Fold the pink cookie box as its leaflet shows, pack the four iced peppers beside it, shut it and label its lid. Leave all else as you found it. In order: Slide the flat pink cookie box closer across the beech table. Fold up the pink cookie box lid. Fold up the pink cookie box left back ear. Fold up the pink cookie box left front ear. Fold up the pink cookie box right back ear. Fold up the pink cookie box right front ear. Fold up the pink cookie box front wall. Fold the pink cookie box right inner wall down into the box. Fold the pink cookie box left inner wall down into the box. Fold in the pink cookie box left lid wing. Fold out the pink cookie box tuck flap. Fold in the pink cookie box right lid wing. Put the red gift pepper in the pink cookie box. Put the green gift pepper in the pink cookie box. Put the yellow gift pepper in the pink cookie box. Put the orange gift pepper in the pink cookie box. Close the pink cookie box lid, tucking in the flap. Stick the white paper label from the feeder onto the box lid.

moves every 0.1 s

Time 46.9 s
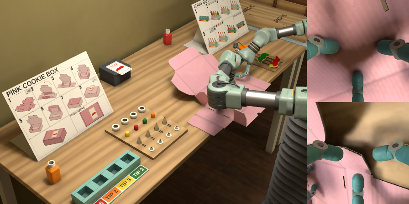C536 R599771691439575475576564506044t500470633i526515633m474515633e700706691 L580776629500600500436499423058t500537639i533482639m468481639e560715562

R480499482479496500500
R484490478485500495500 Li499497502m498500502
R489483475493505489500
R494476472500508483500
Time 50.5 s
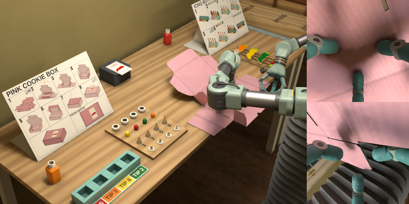C536 R640777653468571437594533488044t500470633i526515632m474515633e722706694 L580776629500600501435501424058t500537638i533482639m468482639e560715561

R482491479 Lt500499501i499495503
R486480483502500499500
R489472487503500498500
R489468487504500498500 Lt500499500m495498502
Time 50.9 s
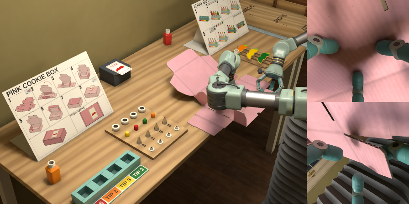C536 R635773647468572438594532489045t500470633i527515633m474515633e717702694 L580776629500600501435501424058t500536639i533481639m468482639e560715561

R487469484504500498500i499500500
R482475479505500497500 Lm495497502
R479482475506500497500 Li499495502
R477491472508500496500 Lm494497502
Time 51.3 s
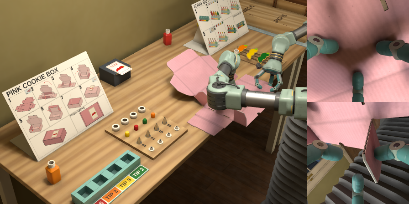C536 R631765642470575442595530490046t500470633i527516633m474515633e710694693 L580776629500600501435501424057t500536638i533482639m468482639e560715561

R477499472510500495500i498499499e451472486
R478508473512500494500e446473482
R479514475512500494500i497498499 Lt500501500
R484520480511500495500
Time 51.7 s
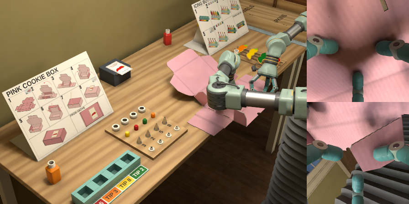C536 R623766633476584452597524494045t500470633i526516632m474515633e694685688 L580776629500600501435501424058t500536638i533481639m468481639e560715561

R489521486510500495500 Li499495503m494497503
R494516492
R498506497503500499500i500499500
R502491503497500502500
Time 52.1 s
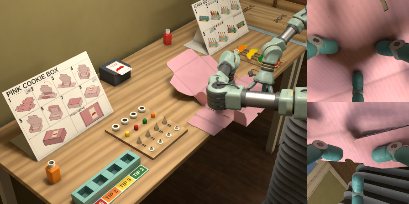C536 R620772629480589460598521496043t500470633i524514632m474515633e684683683 L580776629501600501435501424058t500536638i533481639m468481639e560715561

R507477508492500504500i501500501
R511467514489500506500 Lm493496503
R515463517488500506500i501500501
R515460517489500505500i501501500
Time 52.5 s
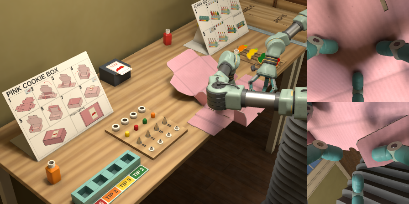C536 R623763633475584451596525494044t500470633i525514633m474515633e695684688 L580776629501600501435501424058t500536638i533481639m468481639e560715561

R512459514491500504500
R507469509
R503482504
hold
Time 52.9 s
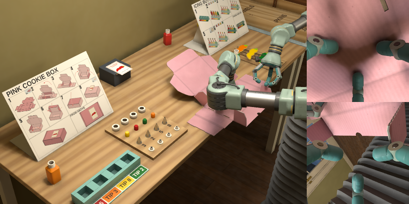C536 R626752636472579445596528491044t500470633i526515633m474515633e705684691 L580776629501600501435501424058t500536638i533481639m468482639e560715561

Li499494503
hold
hold
hold
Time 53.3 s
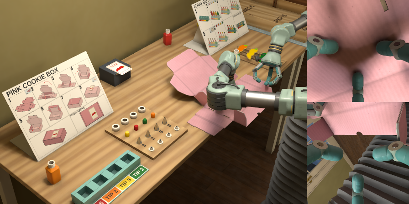C536 R626751636472579445596528492044t500470633i526515633m474515633e705684691 L580776629501600501435501424058t500536638i533481639m468482639e560715561

hold
R500500501 Lm493495504
hold
hold
R500500500 Lm492495504
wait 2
R501499495508500501500
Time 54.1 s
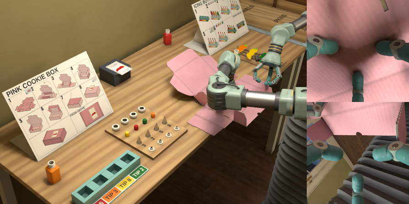C536 R626752636472579445596528491044t500470633i526515633m474515633e705684691 L580776629500600501435501424058t500536638i533481639m468481639e560715561

R502499491515501502500
R503498487521501503500e482450482
R503499486523501504500e476443475
R503498486524501504500e471441468
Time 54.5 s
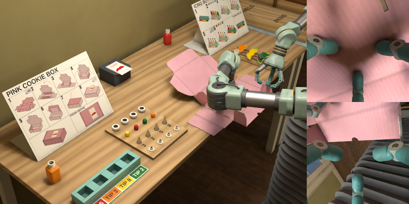C536 R627752633468588465594533498044t500470633i526515633m474515633e701670686 L580776629500600501435501424058t500536638i533481639m468481639e560715561

R504499486524501503500e469451467 Lt500499500
R504499486524501503500e467465469
R504500486524501503500e465474470
R502502487524501504500 Lt500501500i499494503
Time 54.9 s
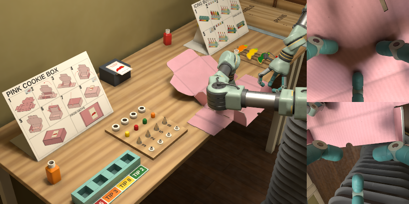C536 R628752629465593491593535507044t500470633i526515633m474515633e690656675 L580776629500600501435501424058t500535638i533481639m468481639e560715561

R501505488524502504500 Lt500502501
R498512489524502504500 Lm491495503
R497518491524502504500
R496523491524501504500 Lt500502501
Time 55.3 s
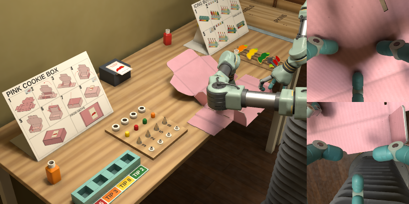C536 R628757627462591517592536515044t500470633i526515633m474515633e674653663 L580776629501600501435501424058t500536638i533481639m468481639e560715561

R496525492524501504500
R495525492524501504500 Lt500502502i499495503
R496526492523501504500e443530441 Lt500503502
R496527494521501504500e451540451
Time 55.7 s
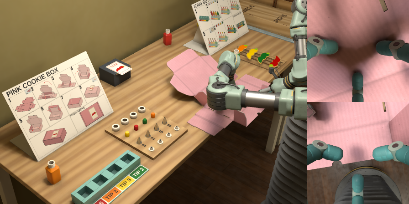C536 R626764625458582539591535523044t500470633i526515633m474515633e653659644 L580776629500600501435501424058t500536638i532481639m467481639e560715561

R497531495517501503500e460548465 Lt500504502
R498535498511500502500e472553485 Li500495503
R498537501e483552502
R493527506e496541518 Lt500505502m493496503
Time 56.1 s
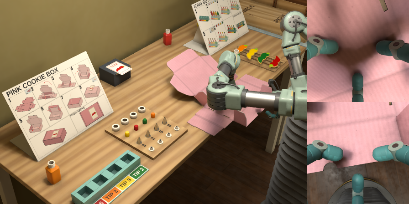C536 R625775624457574551590534528044t500470633i526515633m474515633e642676636 L580776629500600501435501424059t500536639i532481639m466480639e560715562

R487514512e504522522
R483504516e509509523 Lm494497503
R482498517e510499520 Lt500506502
R486491512e509491513 Li500495502
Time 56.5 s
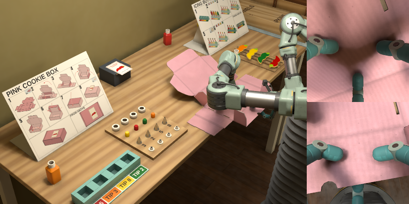C536 R620779628456574551590534528044t500470633i526515633m474515633e644681643 L580776629500600501435501424059t500536639i532481640m466480640e560715562

R492482507500500500500 Lm495497502
R496475504501500501500 Lt500506502
R496471504
R491471509497500497500 Lm496497502
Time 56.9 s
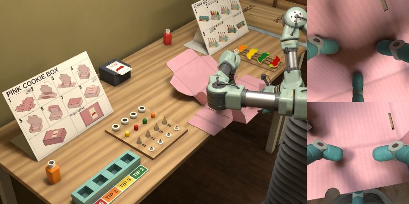C536 R617771630456574552590534528049t500470633i526515633m469519635e646675644 L580776629500600501435501424060t500537639i533481639m466480639e560715562

R484472515491500492500t500497501i504502503m501499501 Li500494502
R478478520486501488500t500494507i511506513m495502511 Lt500507502m496498502
R476484521482501487500t500487513i509505511m494501512 Lm497498502
R479490516480503488500i509505509m495499511
